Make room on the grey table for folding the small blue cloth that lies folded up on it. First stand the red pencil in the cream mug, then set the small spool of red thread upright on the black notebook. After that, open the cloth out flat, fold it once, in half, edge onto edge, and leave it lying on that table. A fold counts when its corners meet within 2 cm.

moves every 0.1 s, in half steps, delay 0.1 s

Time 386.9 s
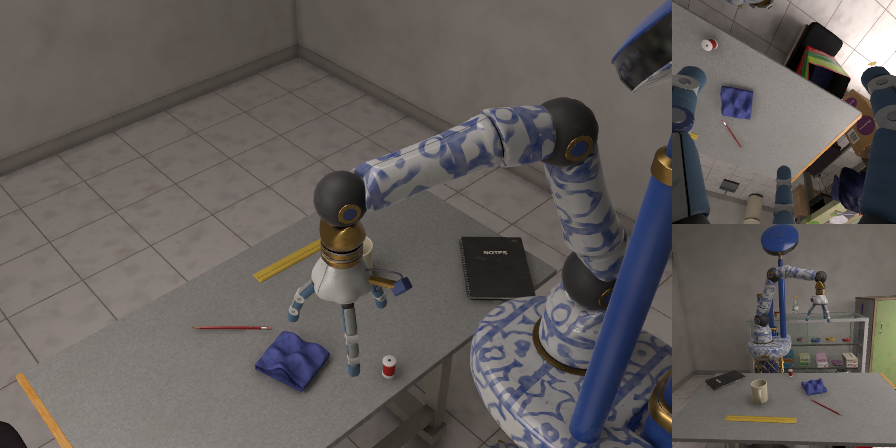C540 R502712439500600500425500434142t500418647i571541647m429541647e579640462

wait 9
R498504503500504500500
R486524524500520500500t500506500i495497500m505497500
R472544549500538500500t500512500i490494500m510494500
R465554561500548500500t500511500i490494500m510494500
R464558562500552500500t500509499i491495499m509495499
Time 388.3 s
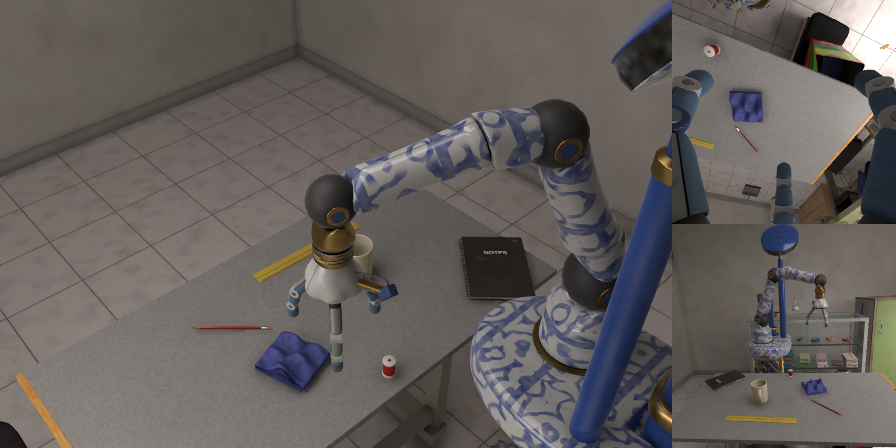C540 R496722449501600500408500460124t500430647i561535647m439535647e575642463

R465558561500552500500t500506500i491495500m509495500
R464558562501552503500t500505500i490495500m510495500
R466558563501552503500t500506500i490494500m510494500
R467558562500552500500t500507500i490494500m510494500
R464558562500552500500t500508500i490494500m510494500
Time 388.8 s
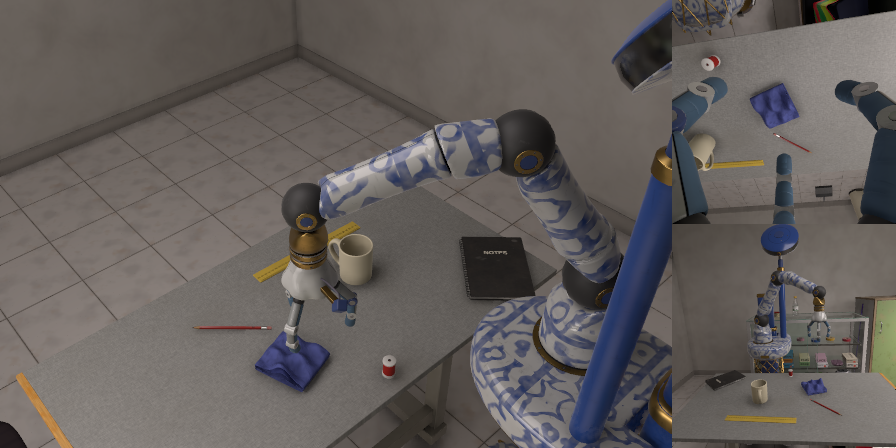C540 R487737465501600500400501505099t500438647i548528647m452528647e564648465

R463558564502552501500t500508500i490494500m510494500
R464558562502552501500t500508500i490494496m510494496
R465558561501550503500t500508500i490494492m510494492
R464558562499552502500t500509500i490494488m510494488
R464558562499552502500t500510498i490494489m510494489
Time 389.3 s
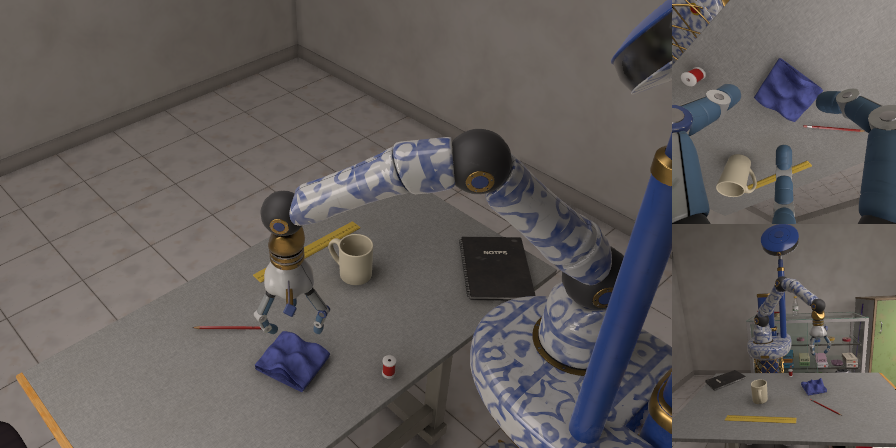C540 R477753483501600500415501553066t500451647i532518640m468518640e550659469

R464558562502550501500t500512493i490495493m510495493
R466558563502552501500t500512489i491495497m509495497
R465560561501552503500t500512488i491495499m509495499
R464558562501552503500t500510492i495497500m505497500
R465558561500550500500t500508496i496497500m504497500
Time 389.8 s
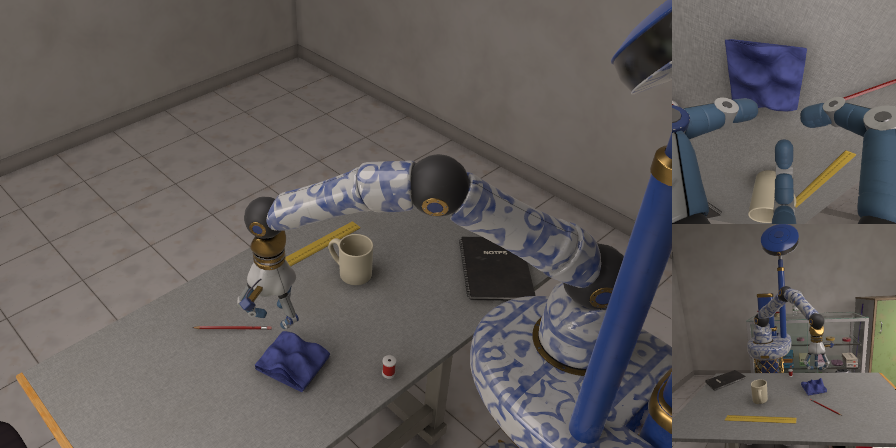C540 R467770500501600500451500587034t500469634i519511633m481511633e538675476

R464558562500550500500t500506499i496498500m504498500
R464560562501552503500t500505500i497498500m503498500
R465564561501550503500t500505500
R472568549501540503500t500507500
R479572536501530503500
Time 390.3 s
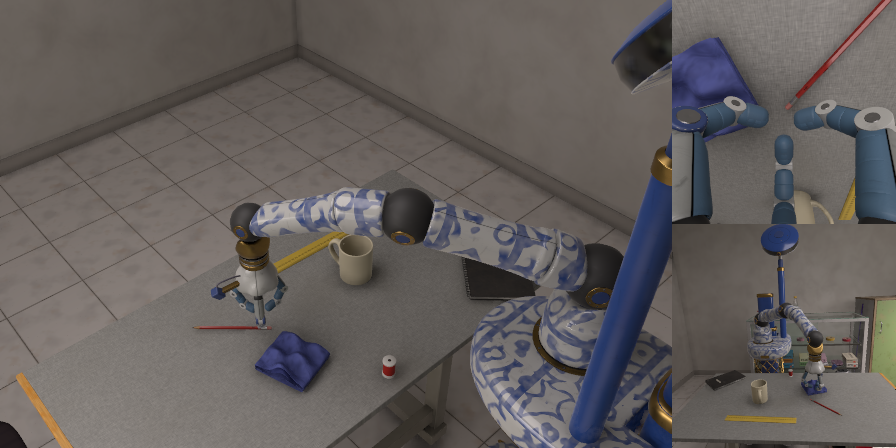C540 R458788516501600500495500600023t500478633i516509633m484509633e529700486

R486562520501516503500t500501499i498499499m502499499
R494548506502506501500t500502497i494497496m506497496
R499524502t500501500i500500499m499500500
Ri502501501m498501501
R500498500499500502500
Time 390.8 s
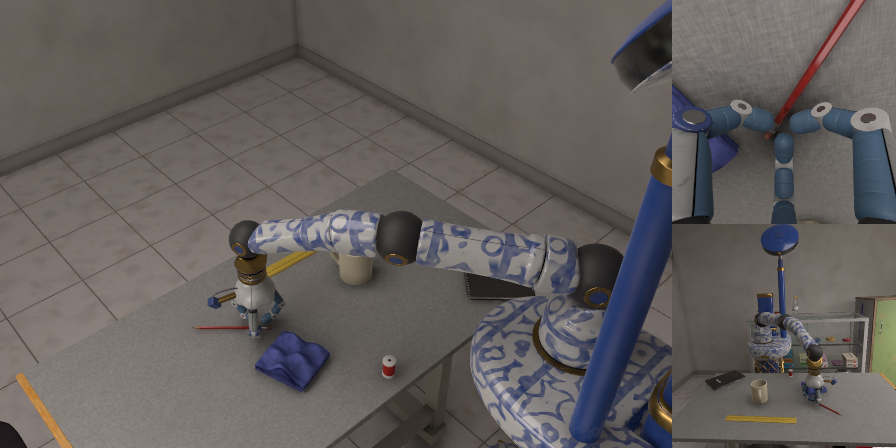C540 R456798519501600500503500600018t500482632i514508631m486508632e528712489

Rm499501501
hold
hold
R504500498500498500500
R509500496
R509500496500498500500
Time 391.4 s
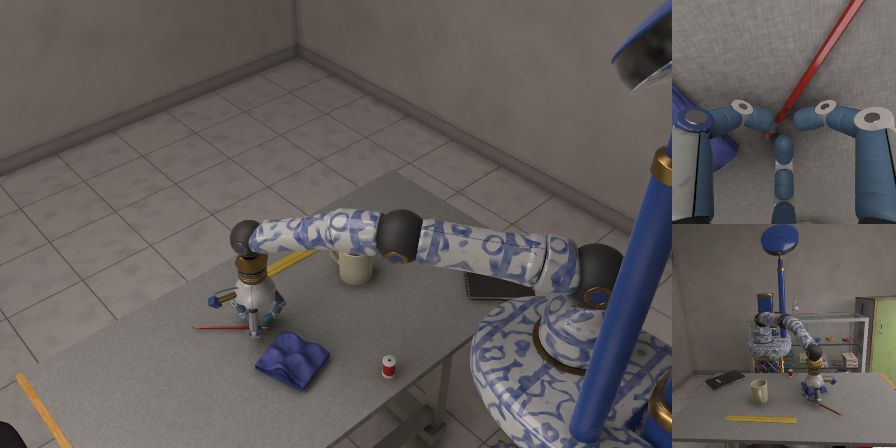C540 R457798519500600500503500600020t500482633i516509633m484509633e528709488

R505506499
R500508500
R500508500
R500508500
R500510500
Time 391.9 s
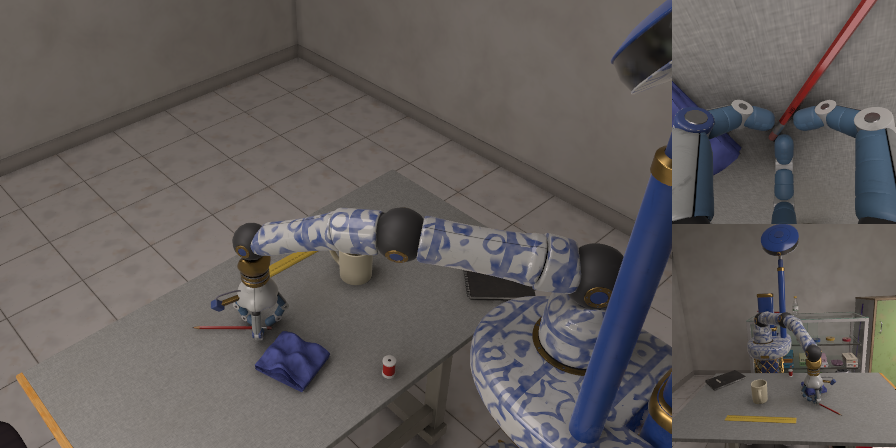C540 R458800518500600500502500600020t500482633i516509633m484509633e528709488

R500510500
R500500500
hold
hold
hold
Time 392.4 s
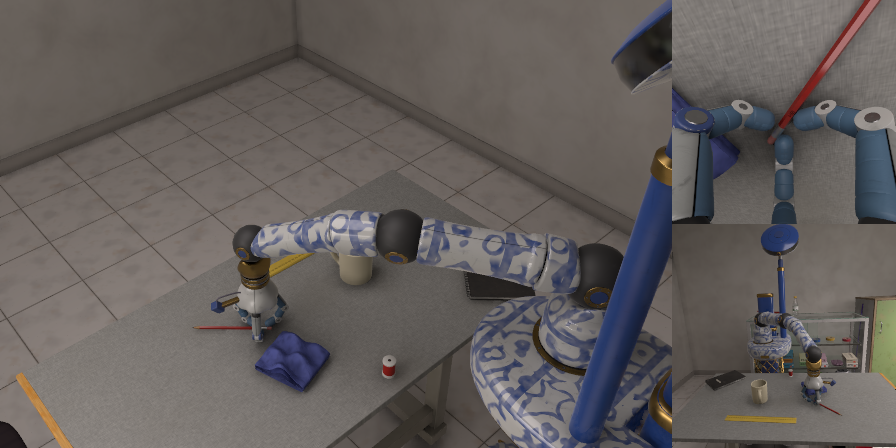C540 R458801518500600500502500600020t500482632i516509632m485509632e528710488

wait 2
Rt500501500i499499500m500499500
R502500501t500505500i496498500m504497500
hold
Rt500504500i496498500m504498500
R500502500t500504500i496498500m504498500
Rt500499500i496497500m500501500
Ri496497500m499500500
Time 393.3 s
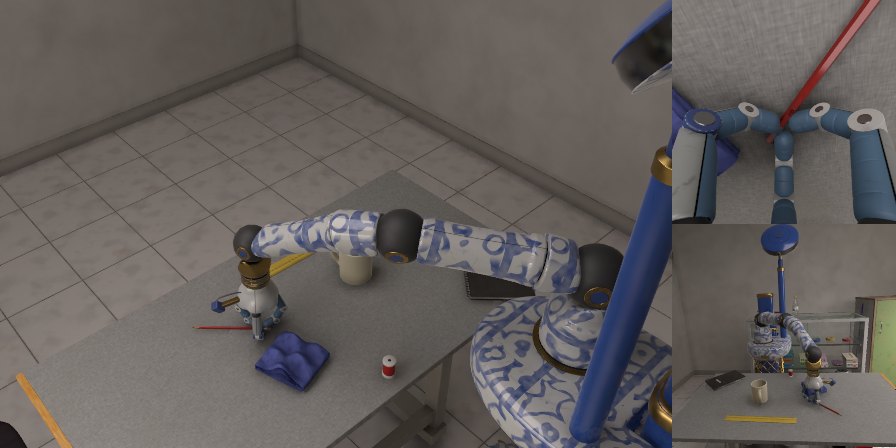C540 R458801518500600500502500600009t500487633i511507633m489507633e528710488

Ri496497500
Ri496497500
Ri496497500
Rt500501499i499499499m501500499
Rt500503498i498498497m504498497
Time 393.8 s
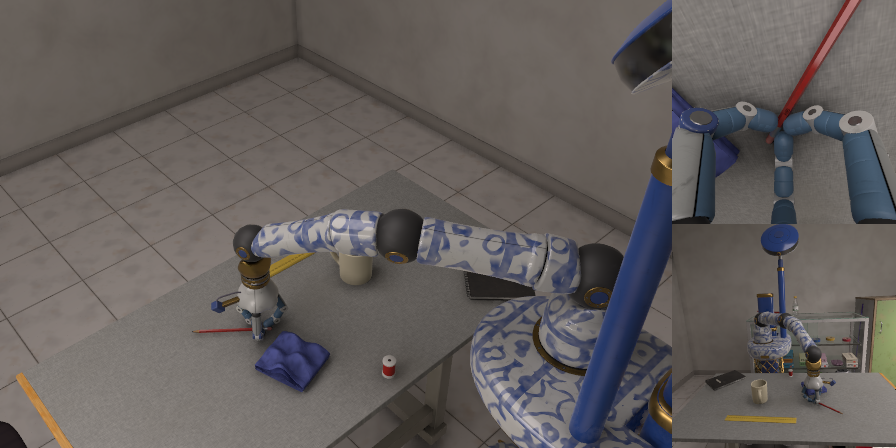C540 R458801518500600500502500600008t500485633i506504633m488507632e528710488

Rt500504498i498498497m505498497
hold
Rm502498500
Rm501498500
Ri498497498m500498500
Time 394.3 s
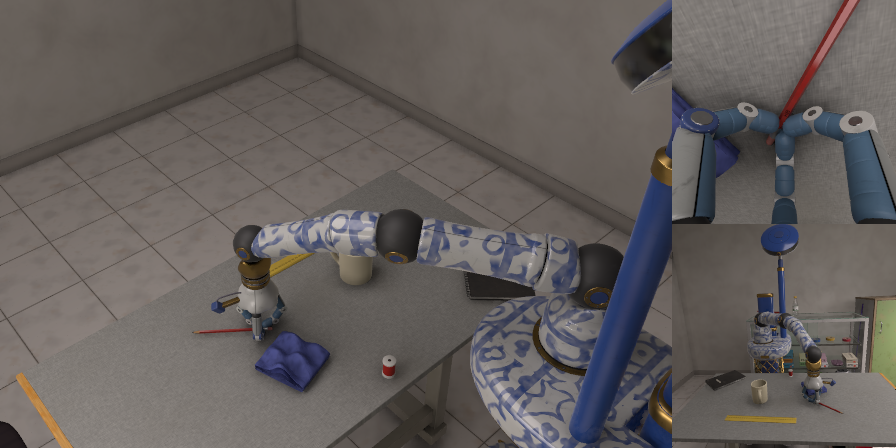C540 R458801518500600500502500600005t500486632i506504632m492506631e528710488

hold
R502486501
R503468502501498498500
R515450513504494493500
R530440529508490486500
R545438542511486476500
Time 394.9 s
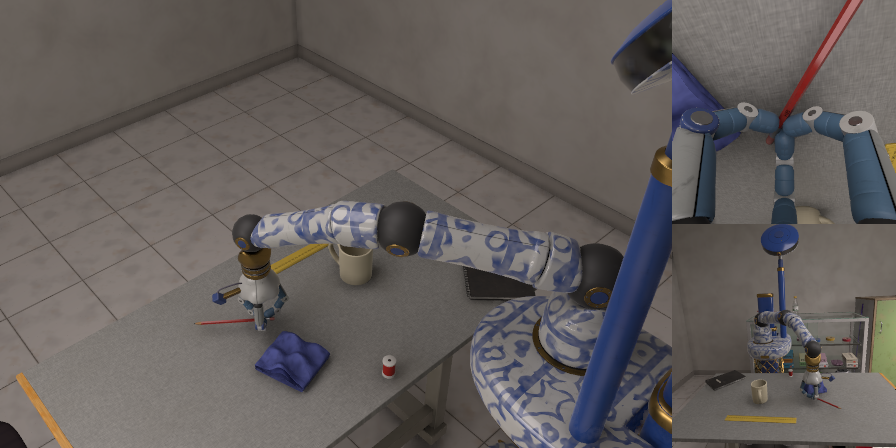C540 R462791522505600503497497600005t500486632i506504632m491506631e529703488

R556440551514482471500
R559438555516478468500
R559438555517478466500
R558438556519478467500
R556434555520476465500
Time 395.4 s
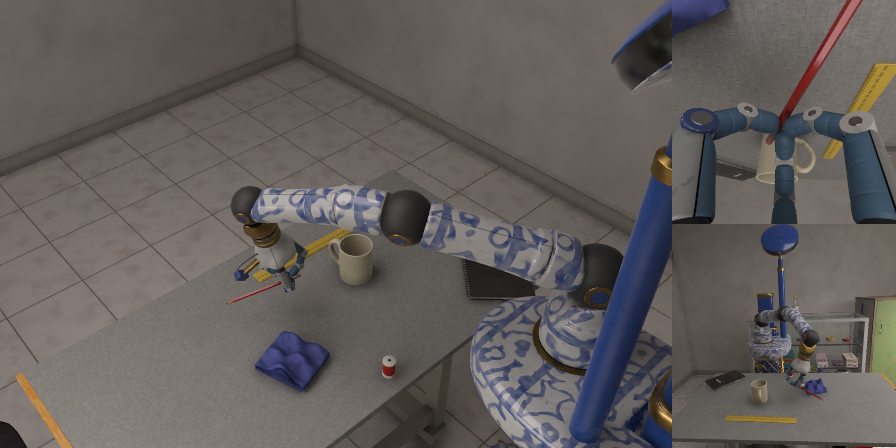C540 R478774537530593521476486596005t500486632i506504632m491506631e530698488

R555432553519476463500t500503498i499496498m500497499
R552434553520474461500
R549434551521474459500
R548434549522474457500
R545436547524472458500
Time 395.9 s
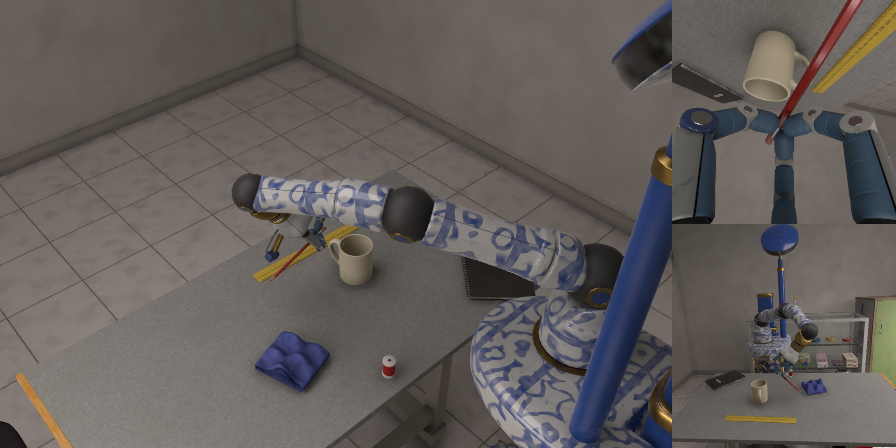C540 R493755552552571547448483584005t500486632i506504632m491505631e530695484

R542438543524472458500
R539442536522472457500
R537450533521472459500
R542454531523472460500
R548460532523472460500
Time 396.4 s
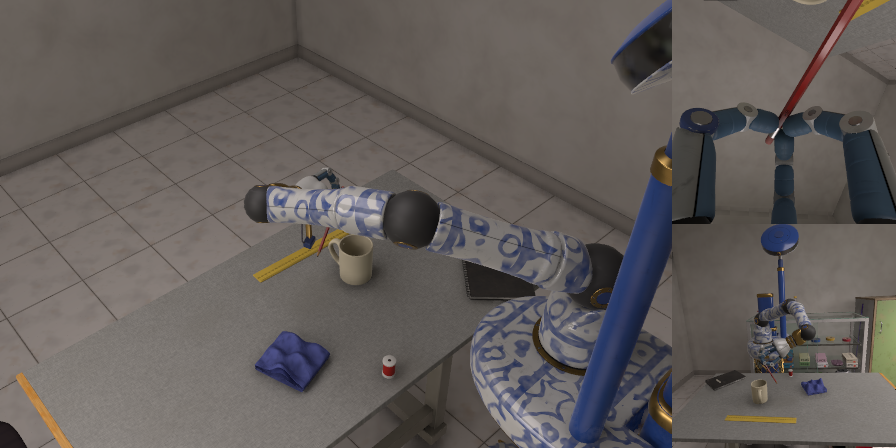C540 R504739563557538573423493564005t500486632i506504632m491505631e531688472

R555474532516480472500e505484455
R559490530508490486500e508482470
R544498521e506488485
hold
R502500501t500503499i497498498m502499499
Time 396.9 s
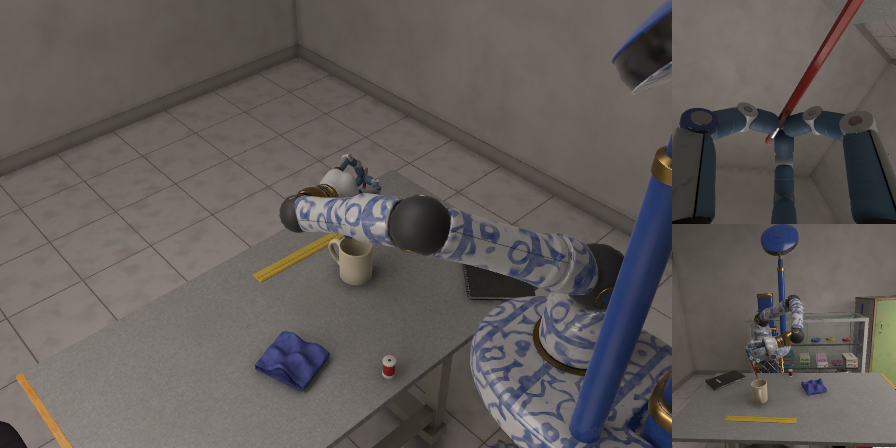C540 R516735570554524580417500556005t500486632i506504632m491505631e533685465

hold
hold
R497520498
R494548494
R492568493
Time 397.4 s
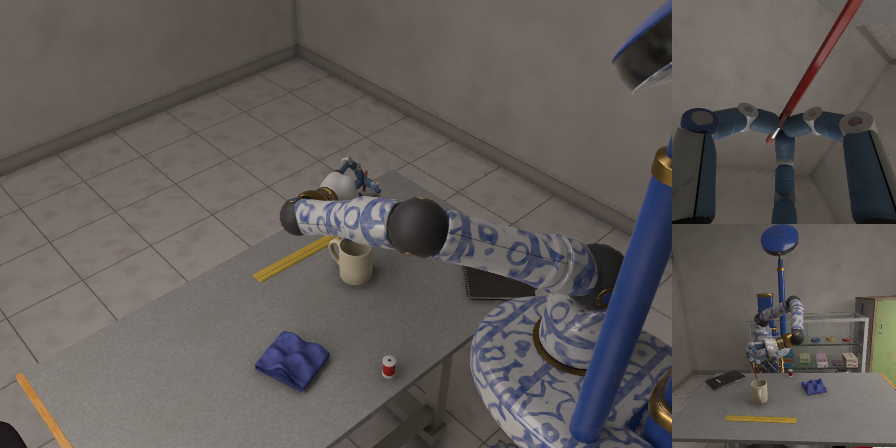C540 R515740569554524580417500556005t500486632i506505632m492506631e532688466

R491576492
R491576492
R491568495
R494556494
R496540495
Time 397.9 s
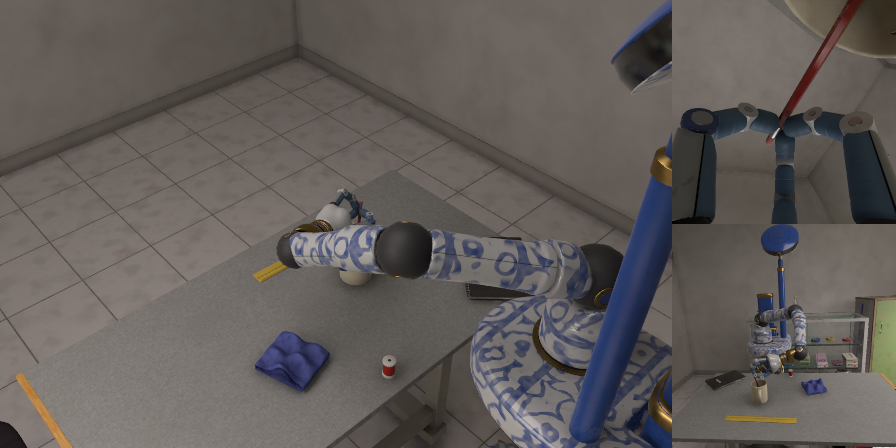C540 R513760567554524580417500556005t500486632i506505632m492506631e528701467

R497522498
hold
hold
hold
hold
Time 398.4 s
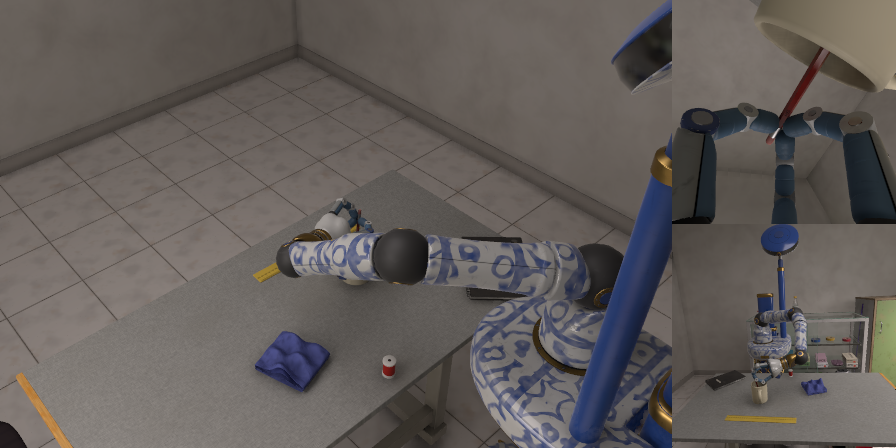C540 R513763567554524580417500556005t500486632i506505632m492506631e527703468

Rm501498499
Rt500501500i501499499m499499500
Rt500498500i506502500m496501501
Rt500497501i508503501m494502502
Ri508503501m494502501
Rm497502501
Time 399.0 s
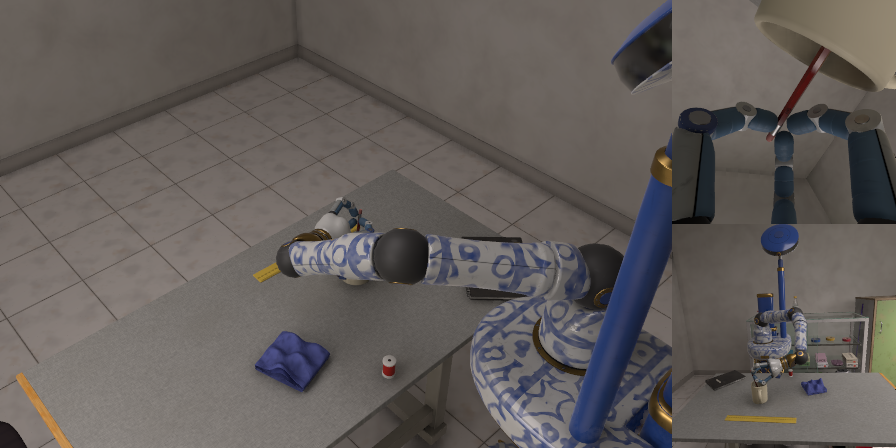C540 R513763567554524580417500556014t500484633i512507632m487507633e527703468

Ri502501500m499501500
hold
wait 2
R484472475t500497499i503502500m497502500
R473450447497500501500t500491500i508505500m492505500
R482466423485500510500t500486501i512507500m488507500
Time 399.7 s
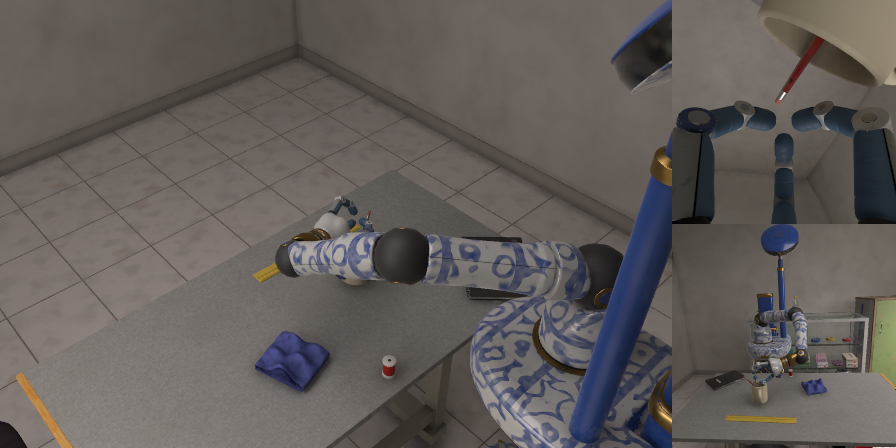C540 R510759563554525581417500556020t500482633i515509632m485509633e528699465

R502494409470500520500
R518512402463500525500
R525524401457502526500t500498499
R526530402453502529500
R528530403455502530500
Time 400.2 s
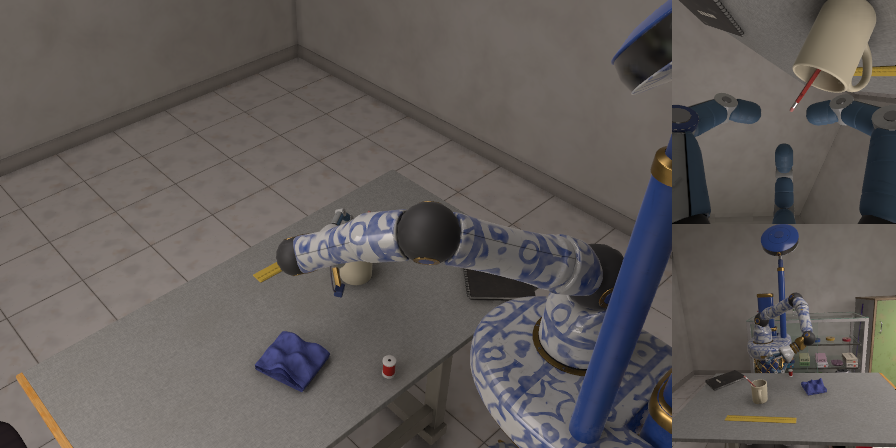C540 R512761537545558568417500555045t500469633i526515632m474515633e540674457

R531528402455502530500
R528530403453502529500
R527530405453502529500
R530530404453500529500
R530532404452500530500
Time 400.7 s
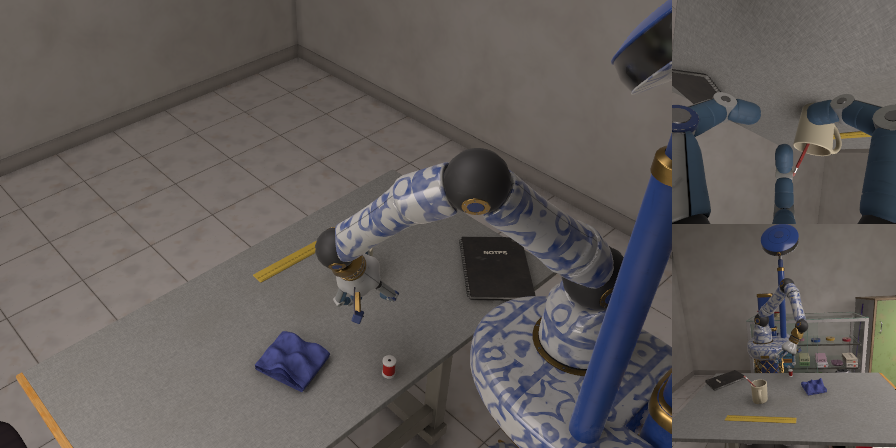C540 R519770510524590536417500555046t500469633i527515632m474515633e556654462

R528534408453502529500
R526542418460502525500
R522548434467502520500
R512550459479500513500
R506544482489500507500
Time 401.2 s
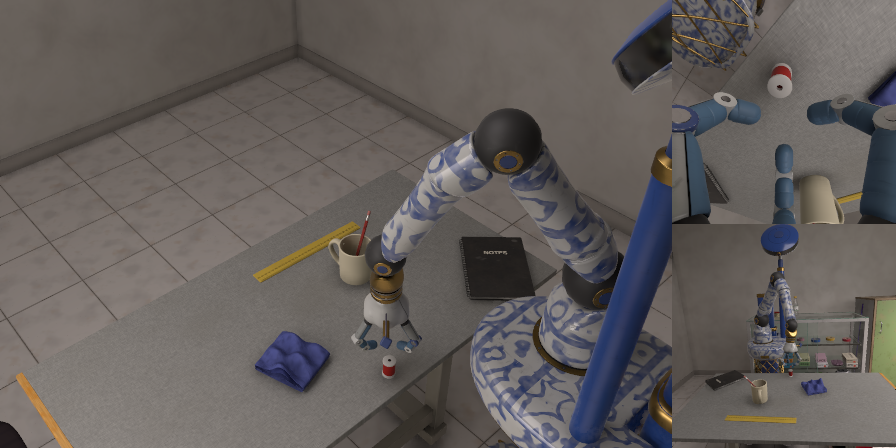C540 R525782487502600504417500556046t500469633i527515632m474515633e561649472

R503526495
hold
hold
R500500500
R500504500
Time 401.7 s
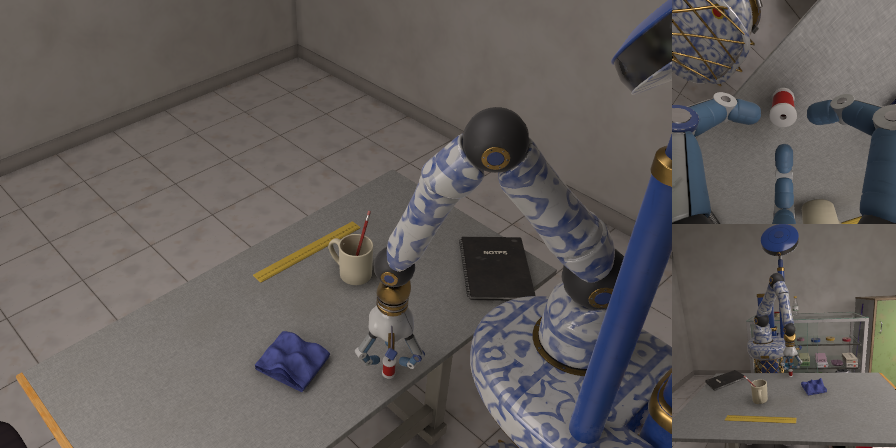C540 R526787485500600501417500556046t500469633i527515632m474515633e560651474

R500516500
R502530501
R502532501
R500528500
R500516500
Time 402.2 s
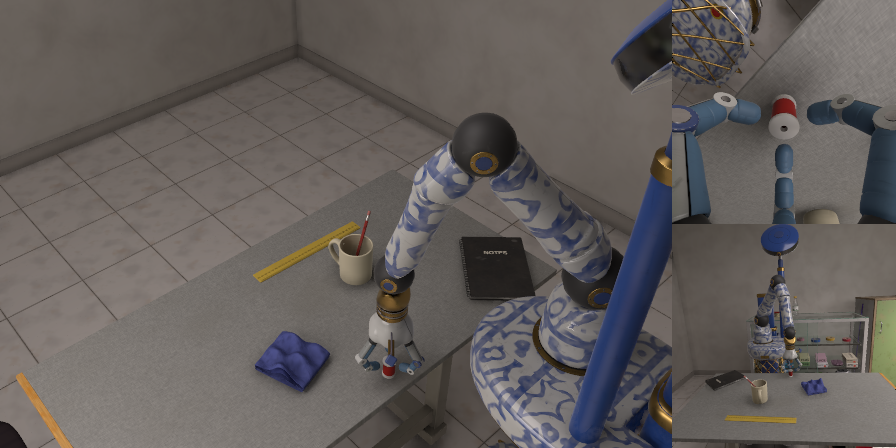C540 R526793486500600500417500556046t500469633i527515632m474515633e554655476

hold
hold
Rt500501500i498499500m502498500
R500500500t500507500i493496500m507496500
Rt500510500i490494500m510494500
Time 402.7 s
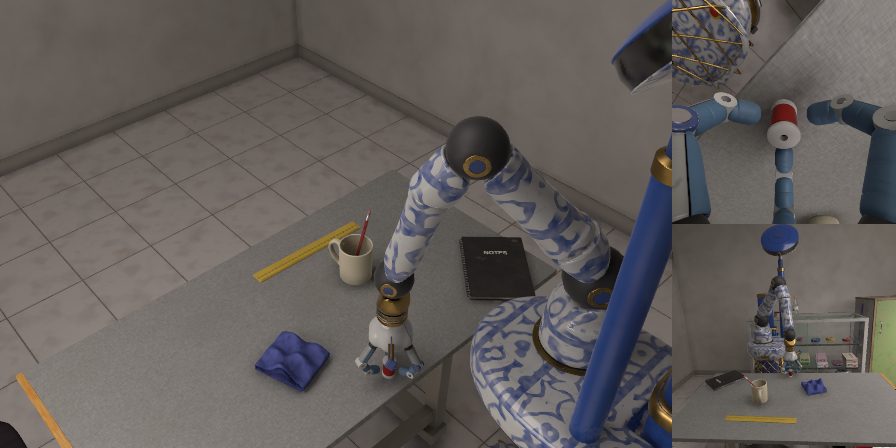C540 R526794486500600500417500556038t500473633i523513633m477513633e554656476

Rt500511500i490494500m511494500
Rt500511500i490494500m511494500
Rt500509500i496497500m505497500
Rt500507500i495497500m505497500
Rt500497499i498499499m501499499
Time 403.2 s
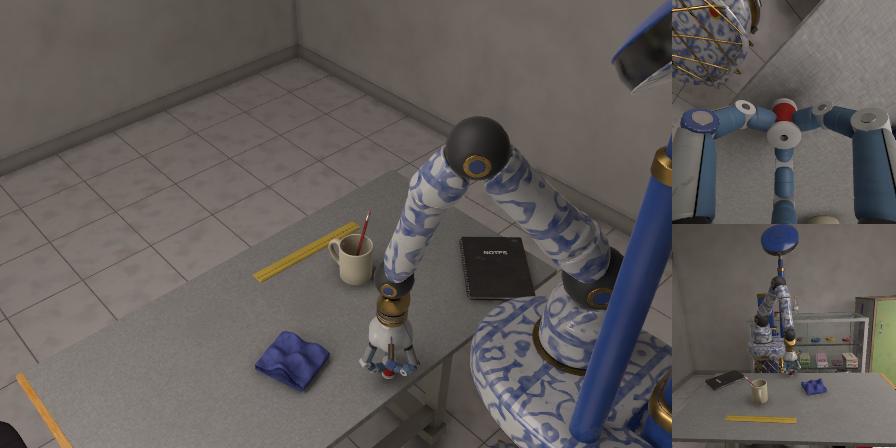C540 R526794486500600500417500556015t500485633i514508633m487508633e554656476

Rt500499497i494497496m506496496
Rt500503495i490495492m510494492
Rt500508495i488493491m513493490
Ri489494492
Rm511495492
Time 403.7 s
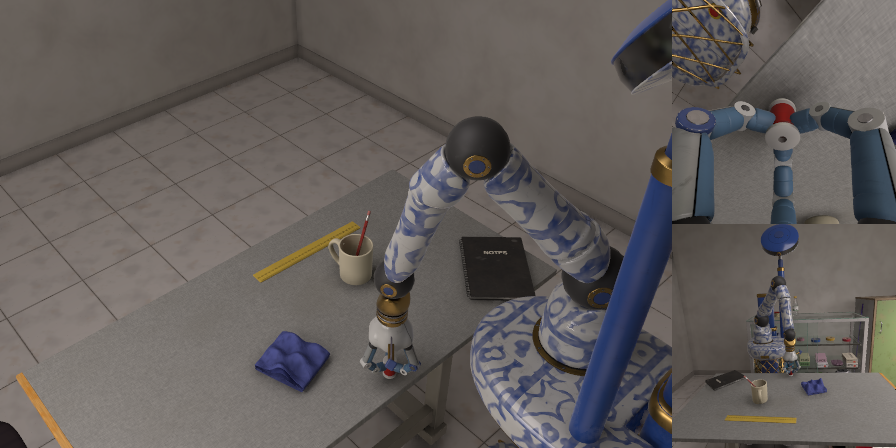C540 R526794486500600500417500556012t500484631i512506631m489505631e554656476

hold
hold
R502474501
R507450508
R527450529
R546462552
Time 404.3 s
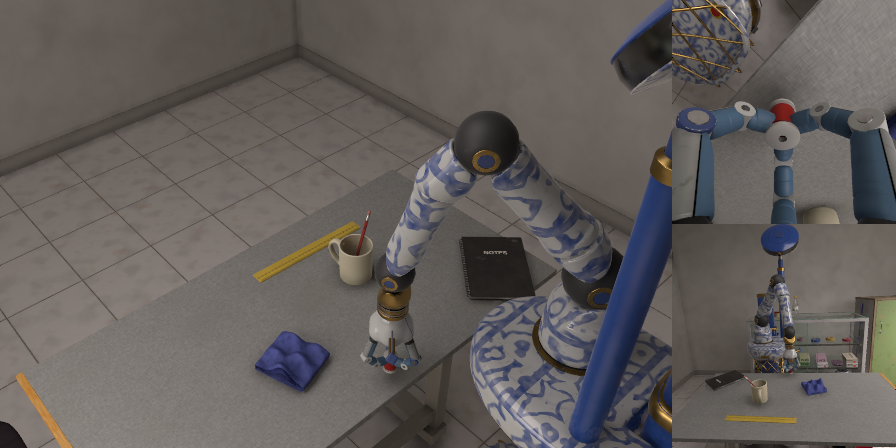C540 R527787487499600501417499556012t500484631i511507631m490506631e561650476

R559478566
R563492571
R564498574t500508495m508493494
R565498575
R565498575
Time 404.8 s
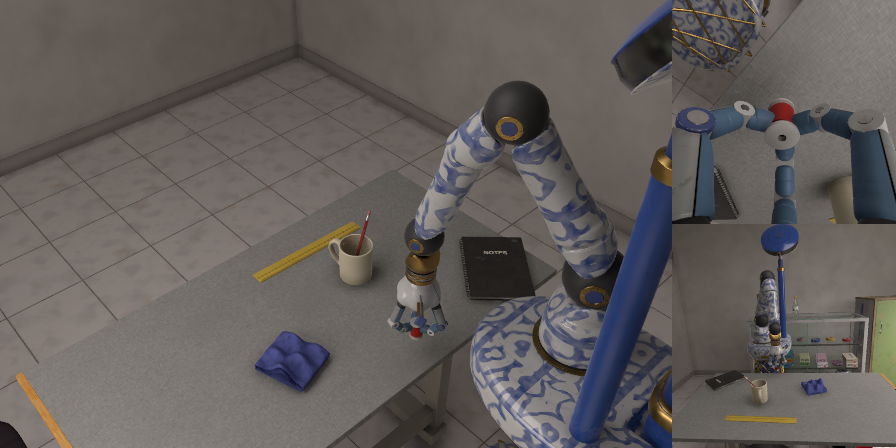C540 R544783506499600500417499556011t500484632i511508631m490506631e572645489

R565498575t500508494i491492493
R565498575
R565498575
R565498575
R565498572e530504536
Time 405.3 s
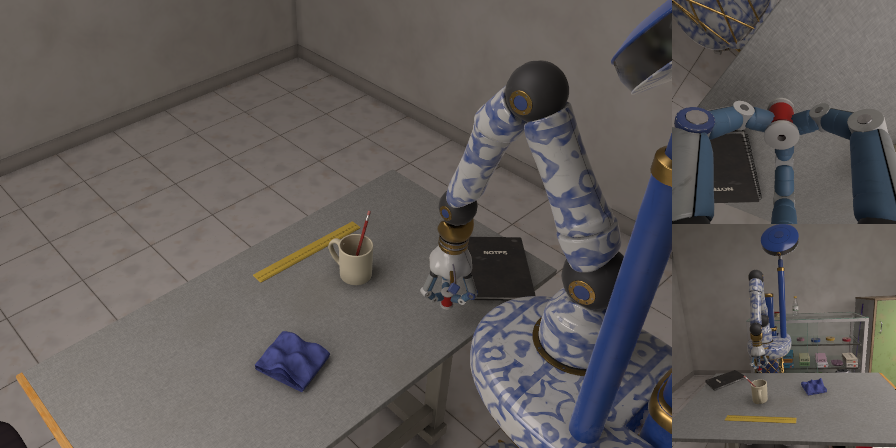C540 R562783526499600500417500556011t500483632i511507631m490506631e583645503

R564498574
R565498575
R565498575t500509494i492491493m507493494
R565498575
R565498572
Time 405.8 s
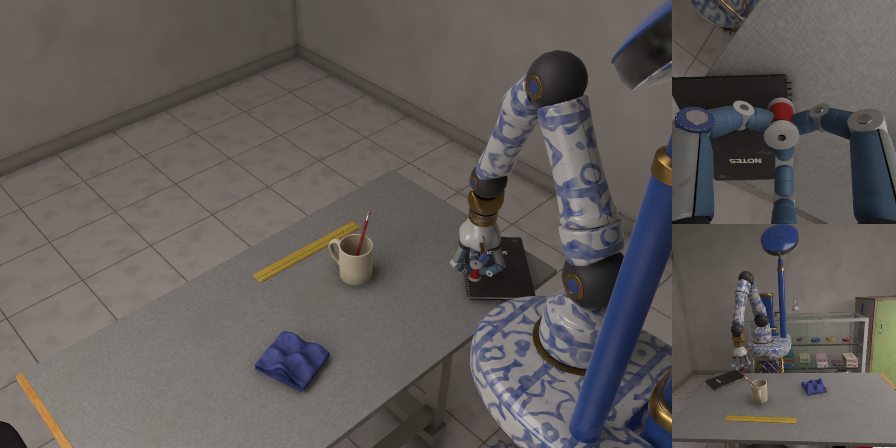C540 R583782549500600500417500556011t500483632i511507631m490506631e593647513

R563502571
R551516560
R537530544
R519536523
R508534507
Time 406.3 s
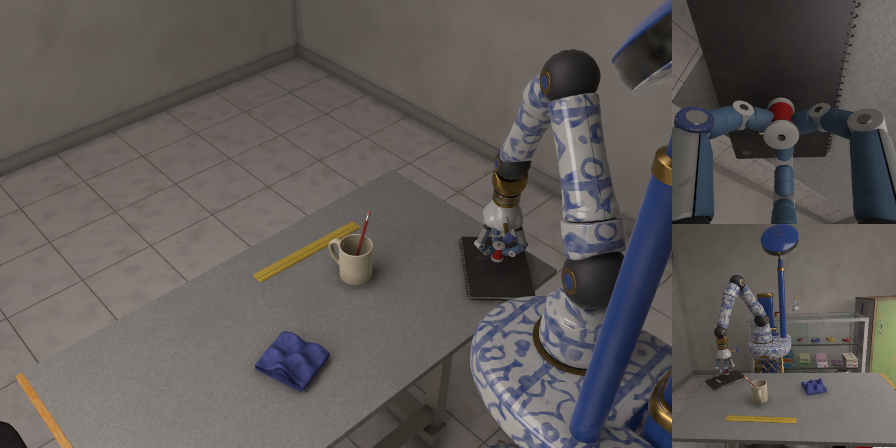C540 R595787563500600500417500556011t500483632i511507631m490506631e600654524

R502518501m506493495
R500506500
hold
hold
Rt500510493i493491493
R500502500
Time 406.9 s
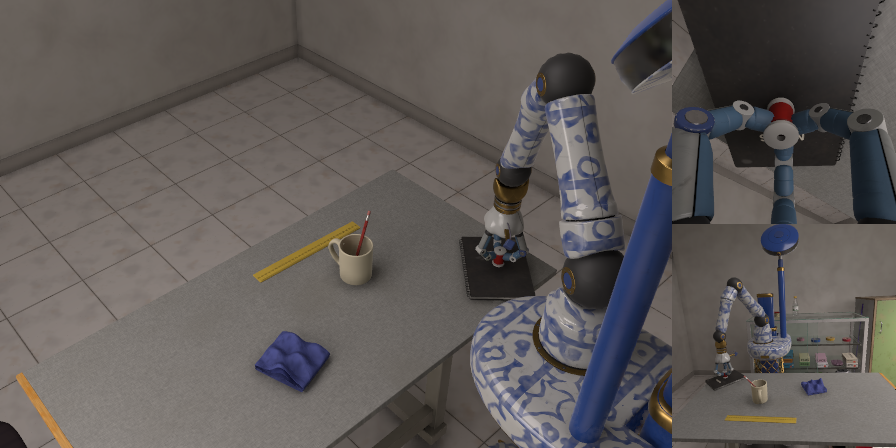C540 R595791563500600500417500556011t500483632i511507631m490505631e599655526

R500506500
R500508500
R500506500m505494496
R498506499
R500500500
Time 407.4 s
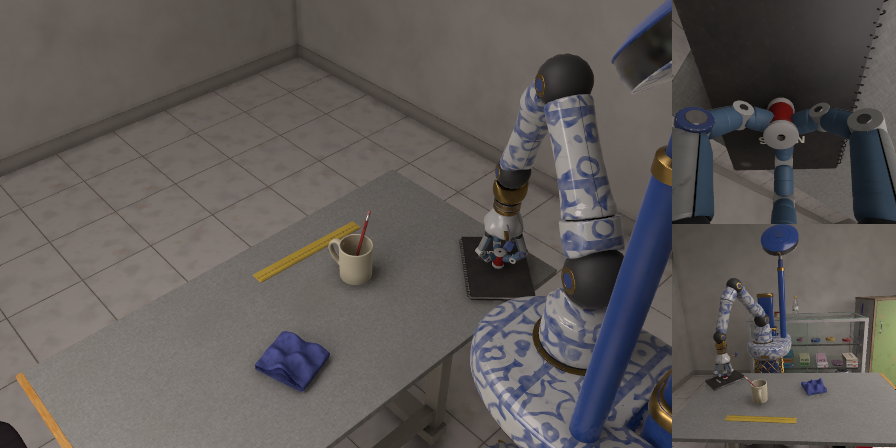C540 R595792563500600500417500556012t500483632i511506631m490505631e599656527

hold
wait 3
Ri493491494m505494497
Ri492492494
Rt500507497i495494498m502496501
Rt500494507i511502511m487505512
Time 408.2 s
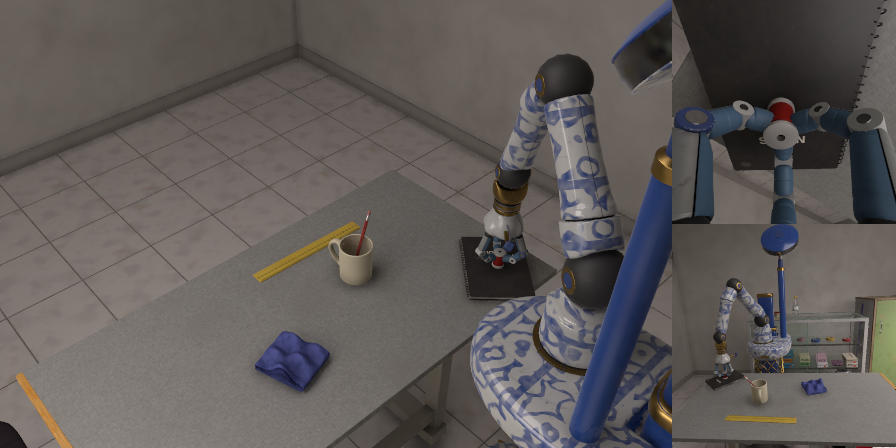C540 R595792563500600500417500556011t500483632i511506632m490505632e599656527

Rt500466518i536518519m462521519
Rt500444516i550529516m450530515
Rt500445507i544529506m457527505
Rt500468498i527519497m473518497
Rt500485496i516511495m484511495
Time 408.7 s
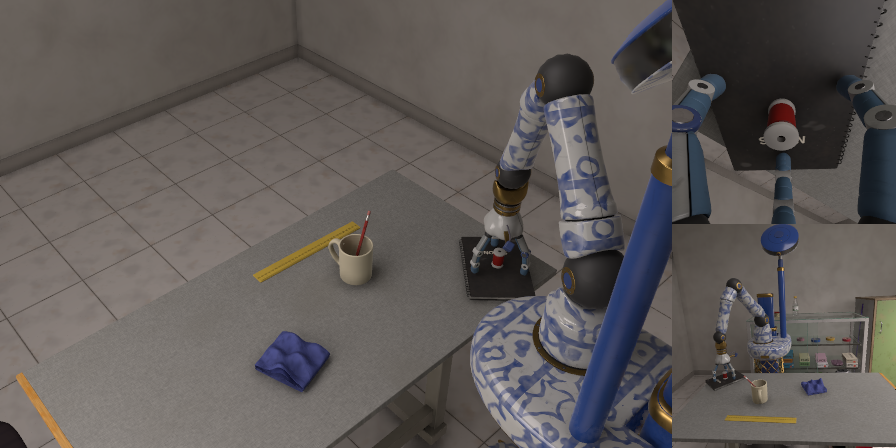C540 R595792563500600500417500556129t500424648i562535649m438535650e599656527

Ri509506497
Rt500497499
R500496500
R498486499m499500500e498486499
R499470497e499470502
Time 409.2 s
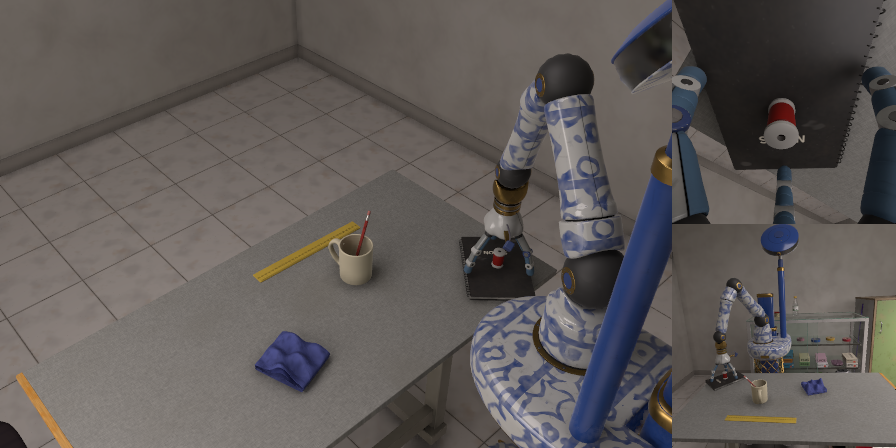C540 R595791563500600500417500556142t500418646i571541646m429541646e599655527

R500458500e500458500
R502452501e500454496
R500450500e501454494
R500456500e501458498
R500468500e499466506
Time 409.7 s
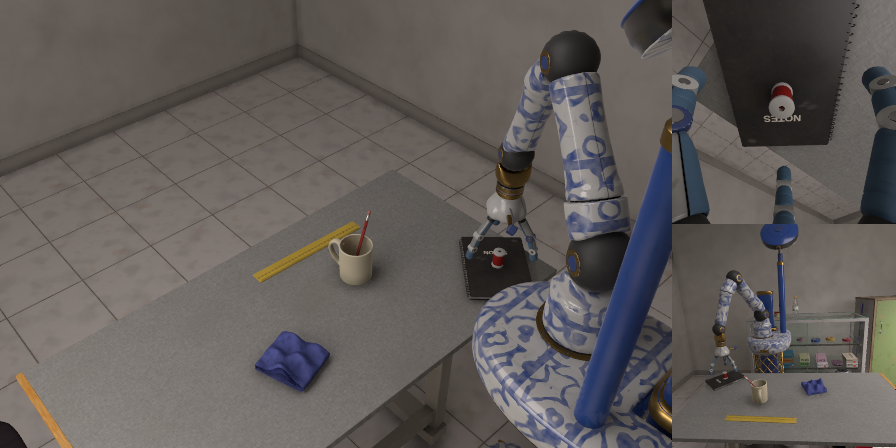C540 R595777563500600500417500556142t500418646i571541646m429541646e599643526

Re498482511
hold
hold
hold
hold
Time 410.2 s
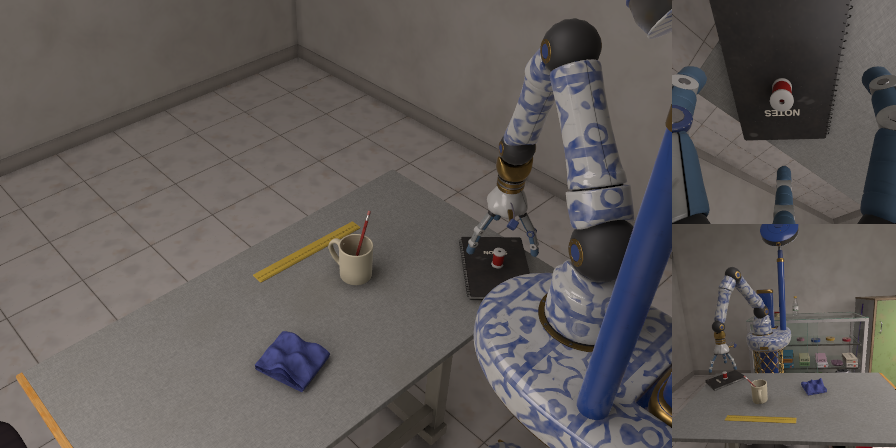C540 R595776563500600500417500556142t500418646i571541646m429541646e599640527

R466498483500504500500t500503500i497498500m503498500
R433498464500508500500t500509500i492495500m508496500
R416496454500508500500t500512500i490494500m511494500
R411496453500510500500t500511500i490494500m510494500
R411498451498510499500t500508500i490494500m510494500
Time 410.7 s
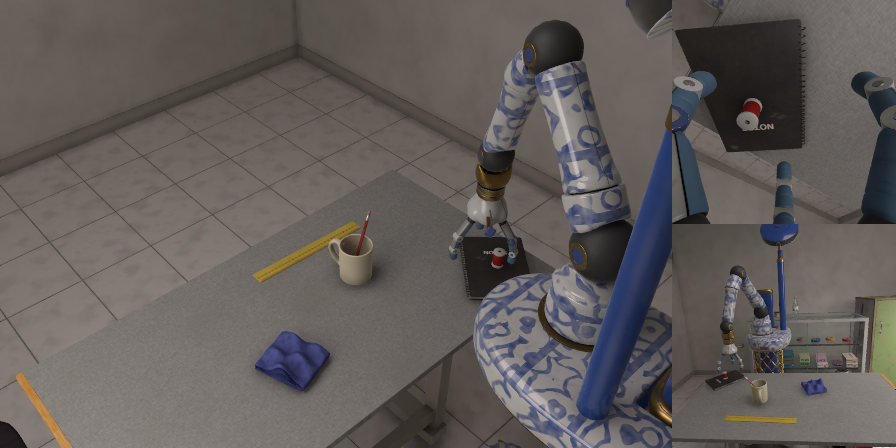C540 R578776554500600501421500561124t500430647i560535647m440535647e587639521

R411498451499510502500t500506500i490494500m510494500
R411496451499510502500t500505500i490494500m510494500
R414496453500508500500t500505500i490494500m510494500
R411498453500508500500t500507500i490494500m510494500
R410498452499510502500t500508500i490494500m510494500
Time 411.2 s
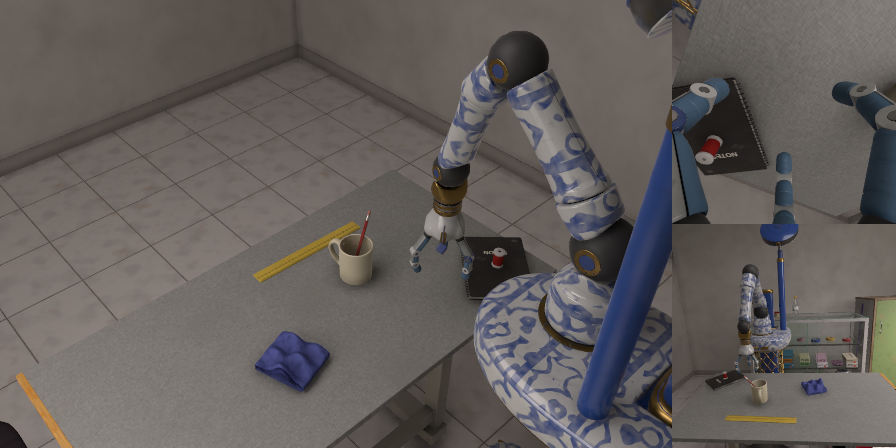C540 R551775539501600500427500569092t500441647i544526647m456526647e570639510

R412496452499510502500t500509500i490494500m510494500
R412496452500510500500t500509500i490494500m510494500
R411498453500510500500t500509500i490494500m510494500
R411498453499510502500t500508500i489494500m511494500
R412496452499508502500t500511500i489494500m511494500
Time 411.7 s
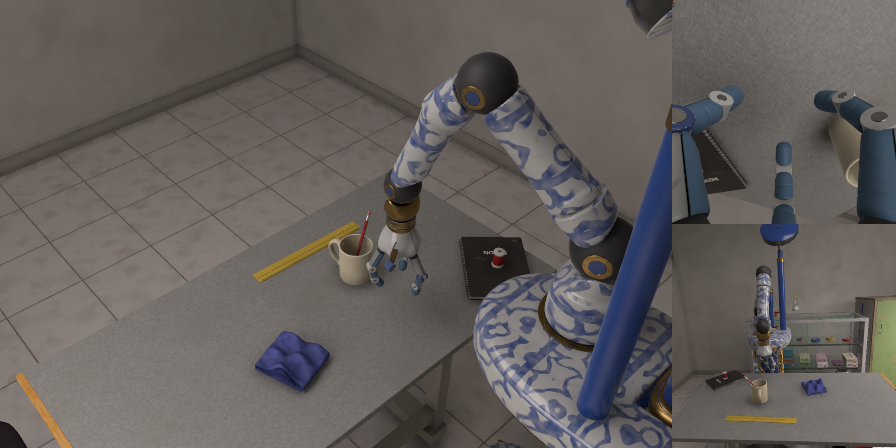C540 R528775528500600500434500575064t500453647i531518647m469518647e557642497

R412498452499508502500t500512500i489494500m511494500
R410498452500510500500t500512500i495497500m505497500
R411498453500510500500t500513500i495497500m505497500
R412496452499508502500t500513500
R414496453499508502500t500504499i493496498m507496498
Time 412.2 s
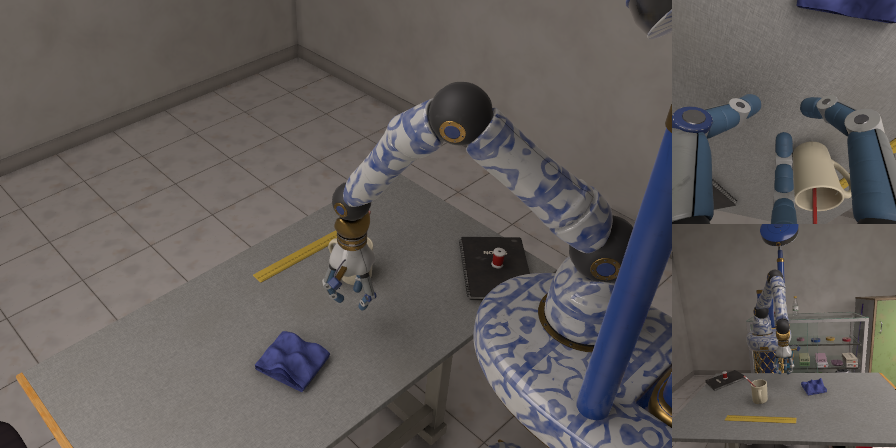C540 R503774514501600500441501581036t500472647i521512647m479512647e546649485

R413498454501510503500t500511495i483490492m517490492
R411498453502510501500t500503499i498499499m502499499
R412498452500510500500t500510497i493496496m507496496
R414502453499510502500t500498503i509505504m491505504
R425516461499508502500e468556475
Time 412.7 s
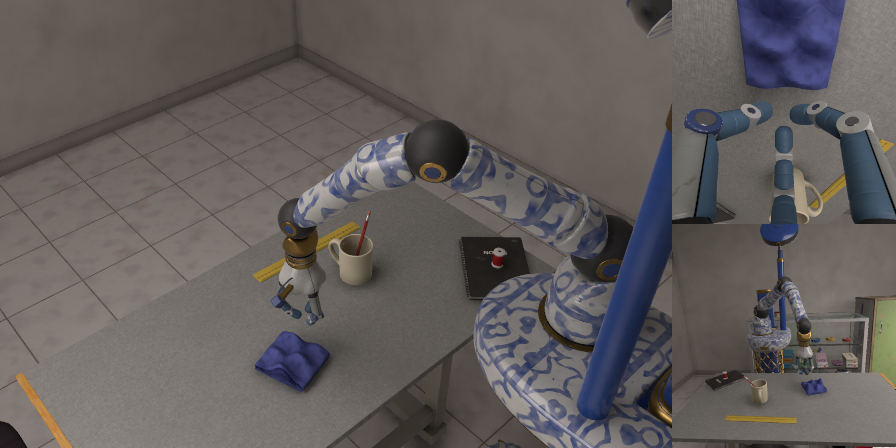C540 R479774501501600500449501586016t500481644i512507643m488507643e537661476

R439532469499506502500
R464540482
R488540493
R500524500
hold
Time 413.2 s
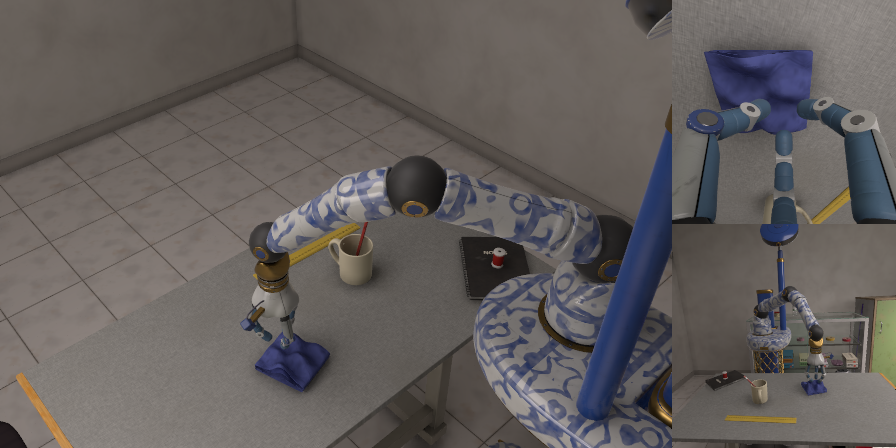C540 R470783497501600500451501587029t500477647i520511647m481511647e531672474

hold
hold
hold
R497528501
R492554502
R494556503
